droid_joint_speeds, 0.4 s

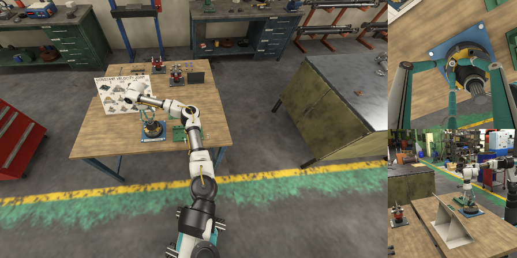R joints 92 72 -82 73 88 -96 -140, 551 -653 101, 1 1 -100, -78 62 0, 27, tips 0 -20 199, 17 10 199, -17 10 199. Torso joints 313. Base. Head -76 56. Camera 51 -81 986, 13 -54 -83, -97 -24 0

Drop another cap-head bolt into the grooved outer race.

[0.31, 0.09, 0.05, 0.09, 0.00, -0.36, 0.27, 0.82, 0.000, -0.005, 0.000, 0.005, 0.003, 0.000, -0.005, 0.003, 0.000, -0.001, 0.000, 0.000, 0.000, 0.00, 0.00]
